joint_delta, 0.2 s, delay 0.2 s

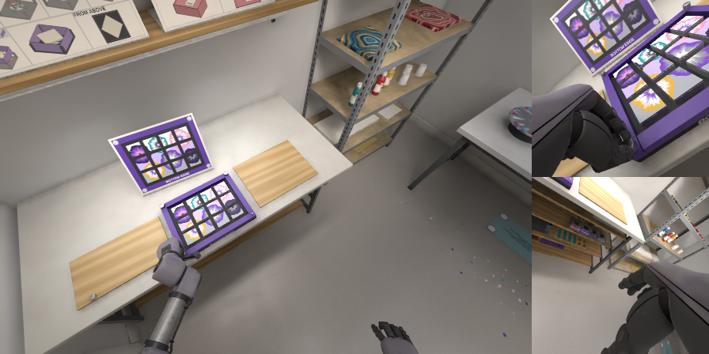R joints -50 14 133 0 -47 0, 213 -319 182, 0 -16 -99, 98 18 -3, 96, tips 15 -12 123, 26 105 124, 5 106 125, -16 106 122, -40 102 103. L joints -15 6 90 -27 -52 60, 367 378 70, 0 0 -100, -71 -70 0, 6, tips 15 -31 125, 21 -53 126, 5 -52 125, -11 -40 66, -27 -38 60. Torso joints 787. Base. Camera 228 14 956, 52 11 -85, 21 -98 0

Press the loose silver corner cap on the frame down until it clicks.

R499502500500500502500t500500500r500500500 L503498483494513508494t501490500i500502500m500502500r500500500l500500499 B500500500
